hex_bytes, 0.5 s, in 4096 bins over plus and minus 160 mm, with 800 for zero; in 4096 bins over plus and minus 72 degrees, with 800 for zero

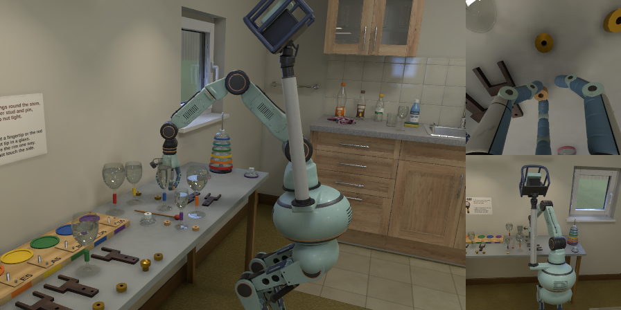R -254 566 1637, 0 100 0, -34 0 94, 28, tips 0 -10 147, 25 14 147, -25 14 147. Base. Camera 611, 1 24 97, 100 -4 0

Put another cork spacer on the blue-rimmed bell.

566A8D45C7FF80C871E6C800800800800800800800800800800800800
